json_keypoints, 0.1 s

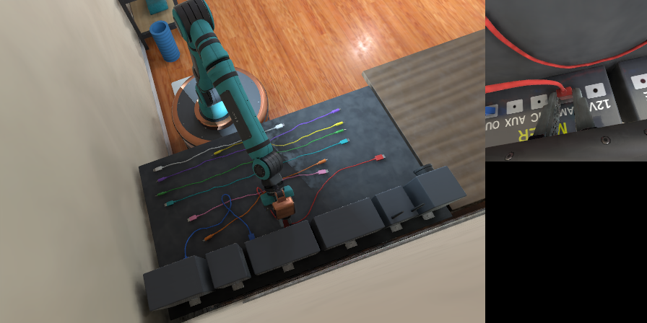R 792 373 50, 73 27 -63, -35 94 -1, 19. Camera 1003 342 1133, -38 -11 -92, -3 99 -11
{"arm": {"points": [703.9, 340.9, 125.8, 798.5, 355.0, 50.6, 784.8, 391.4, 50.4]}}

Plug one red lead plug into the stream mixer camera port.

{"arm": {"points": [712.2, 344.1, 124.7, 803.8, 367.3, 50.0, 796.8, 386.0, 49.9]}}
